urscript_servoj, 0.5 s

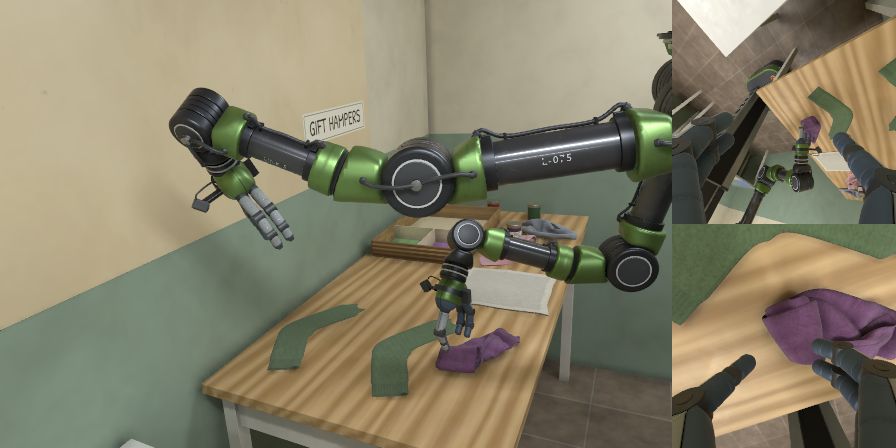R joints -19 9 98 30 -87 127, 507 -24 869, -2 -7 -100, -24 -97 7, 56, tips 0 -37 145, 12 35 146, -12 36 146. L joints 16 75 39 38 -109 150, 716 330 1217, -42 -21 -88, 76 -62 -21, 100, tips 0 59 145, 12 -58 147, -12 -58 147. Torso joints 653. Base. Camera 163 1040 1500, 49 -82 -29, -87 -49 -8
servoj([-0.3330, 0.1606, 1.7183, 0.5214, -1.5123, 2.2114]) # right
rq_move(143) # right
set_thumb([0.000, -0.037, 0.145]) # right
set_index([0.012, 0.035, 0.146]) # right
set_middle([-0.012, 0.036, 0.146]) # right
servoj([0.2878, 1.3008, 0.6774, 0.6620, -1.8963, 2.6165]) # left
rq_move(54) # left
set_thumb([0.000, 0.059, 0.145]) # left
set_index([0.012, -0.058, 0.147]) # left
set_middle([-0.012, -0.058, 0.147]) # left
set_torso([0.653])
set_base([0.000, 0.000, 0.0000])

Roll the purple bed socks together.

servoj([-0.3613, 0.1730, 1.6274, 0.4910, -1.5135, 2.1053]) # right
rq_move(142) # right
set_index([0.012, 0.036, 0.146]) # right
servoj([0.2880, 1.3014, 0.6757, 0.6625, -1.8957, 2.6161]) # left
rq_move(52) # left
set_base([0.000, 0.000, -0.0001])
